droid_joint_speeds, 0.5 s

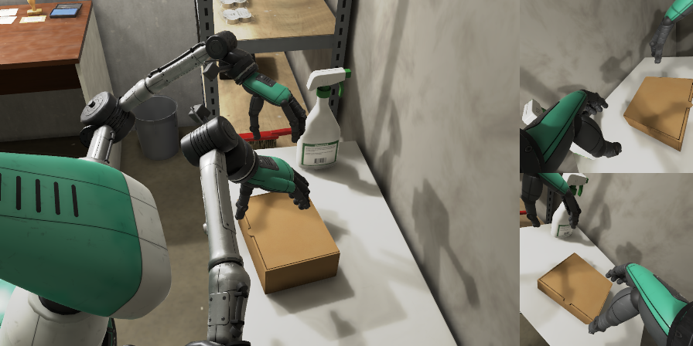R joints 151 7 -81 92 -88 87 -107, 475 145 197, 0 6 -100, 96 28 1, 93, tips 15 -7 125, 21 100 125, 4 101 126, -13 102 122, -28 100 104. L joints 9 93 50 99 118 -78 -6, 529 367 181, 8 -24 -97, -88 44 -18, 72, tips 15 -3 124, 21 -91 125, 4 -91 125, -12 -91 122, -28 -92 108. Torso joints 52. Camera 371 -446 795, 11 74 -66, 99 -15 0

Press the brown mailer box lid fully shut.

done
